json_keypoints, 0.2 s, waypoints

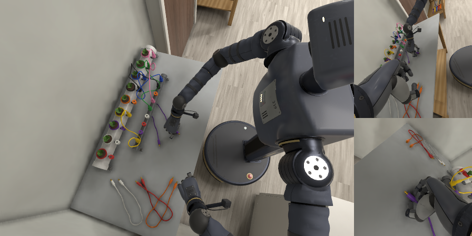R 474 -22 0, 0 0 -100, 44 90 0, 14, tips 19 26 109, 17 65 108, 6 44 65, -10 41 58, -21 41 52. L 378 278 221, 0 0 -100, -35 94 0, 10, tips 18 -29 107, 18 -65 108, 6 -43 74, -10 -41 66, -21 -39 60. Base. Camera 396 277 1106, 6 -33 -94, -100 -3 -5
{"right": {"points": [474.1, -21.7, 119.6, 466.8, -37.3, -0.3, 481.6, -7.1, -0.4], "thumb": [18.8, 25.9, 109.1], "index": [17.4, 64.8, 108.3], "middle": [6.0, 44.1, 65.1], "ring": [-10.0, 41.4, 57.7], "little": [-21.5, 40.5, 52.2]}, "left": {"points": [377.9, 278.3, 340.6, 372.4, 292.7, 220.6, 382.9, 264.1, 220.6], "thumb": [17.8, -28.9, 107.0], "index": [17.8, -65.4, 108.0], "middle": [6.1, -43.4, 73.9], "ring": [-9.6, -40.6, 65.8], "little": [-21.1, -39.1, 59.5]}, "base": [0.0, 0.0, 0.000]}

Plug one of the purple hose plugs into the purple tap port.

{"right": {"points": [474.1, -21.5, 119.8, 466.1, -38.7, -0.1, 482.4, -5.3, -0.2], "thumb": [17.2, 24.7, 106.6], "index": [16.8, 67.6, 107.6], "middle": [6.0, 44.2, 71.0], "ring": [-10.0, 40.2, 63.5], "little": [-21.5, 39.1, 56.7]}, "left": {"points": [377.9, 278.3, 340.7, 372.5, 292.6, 220.7, 382.9, 264.2, 220.7], "thumb": [17.9, -28.7, 107.0], "middle": [5.8, -43.5, 73.3], "ring": [-9.6, -40.6, 65.6], "little": [-20.5, -39.6, 58.7]}}
